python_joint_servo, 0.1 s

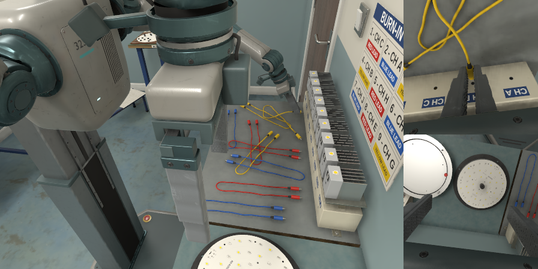R joints -22 132 31 121 -55 73 -135, 463 -330 474, 0 0 -100, 0 100 0, 128. L joints 55 63 -82 89 54 -43 40, 667 483 51, 48 0 -88, 1 100 0, 11. Torso joints 831. Base. Camera 522 -538 720, -22 75 -62, 97 21 -9
right.servo_j([-0.386, 2.312, 0.541, 2.111, -0.954, 1.269, -2.353])
right.gripper.move(0.128)
left.servo_j([0.962, 1.093, -1.434, 1.562, 0.938, -0.748, 0.706])
left.gripper.move(0.011)
torso.move(0.831)
base.move(0.000, 0.000, 0.000)

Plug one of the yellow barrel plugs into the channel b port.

left.servo_j([0.968, 1.077, -1.434, 1.536, 0.945, -0.744, 0.684])
left.gripper.move(0.000)
